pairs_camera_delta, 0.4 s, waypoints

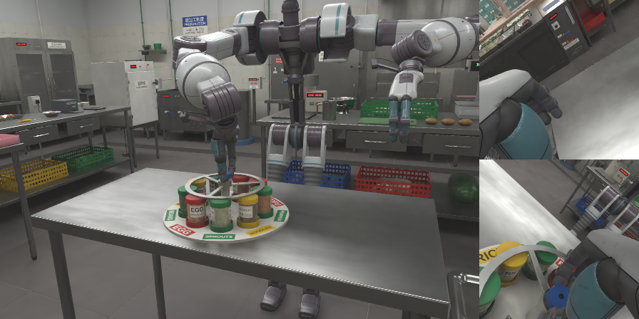R -45 41 1087, 3 97 25, 13 -25 96, 29, tips 21 34 152, 30 84 154, 6 81 153. L 435 -75 1013, 3 97 25, 38 -24 89, 75, tips 21 -11 153, 30 -105 155, 6 -106 155. Base. Camera 445, -3 -97 -25

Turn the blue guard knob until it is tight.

R: position x=-1 y=+0 z=+0 rotation rx=+1.0 ry=+41.8 rz=+10.7 grip=-15 thumb thumb_x=+4 thumb_y=+33 thumb_z=-12 index index_x=-1 index_y=-25 index_z=-8 middle middle_x=+0 middle_y=-10 middle_z=-4 | L: position x=+0 y=-1 z=+0 grip=+1 thumb thumb_x=+0 thumb_y=+0 thumb_z=+0 index index_x=+0 index_y=+0 index_z=+0 middle middle_x=+0 middle_y=+0 middle_z=+0 | base forward=+0 left=+0 turn_left=+0.0
